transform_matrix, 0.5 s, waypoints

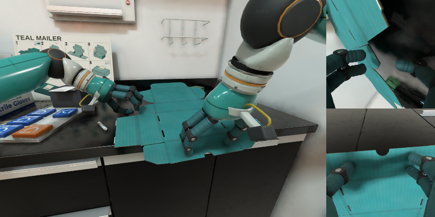R 444 -123 8, 33 9 -94, -17 98 3, 84, tips 0 -51 145, 12 50 146, -12 50 147. L 590 55 35, 12 -80 -59, 61 53 -59, 40, tips 0 29 130, 12 -28 130, -12 -28 130. Base. Head -3 20. Camera 200 -5 180, 94 -5 -34, -6 -100 0
right matrix: -0.927 -0.171 0.333 0.444 -0.150 0.985 0.088 -0.123 -0.343 0.032 -0.939 0.008; gripper: 0.084; thumb: 0.000 -0.051 0.145; index: 0.012 0.050 0.146; middle: -0.012 0.050 0.147
left matrix: -0.779 0.614 0.124 0.590 0.288 0.528 -0.799 0.055 -0.556 -0.587 -0.588 0.035; gripper: 0.040; thumb: 0.000 0.029 0.130; index: 0.012 -0.028 0.130; middle: -0.012 -0.028 0.130
base: 0.000 0.000 0.000
head: -0.058 0.351

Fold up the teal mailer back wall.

right matrix: -0.927 -0.172 0.333 0.445 -0.150 0.985 0.091 -0.123 -0.343 0.034 -0.939 0.010; thumb: 0.000 -0.051 0.146
left matrix: -0.781 0.610 0.132 0.595 0.282 0.533 -0.798 -0.009 -0.557 -0.586 -0.588 0.033; middle: -0.012 -0.027 0.130
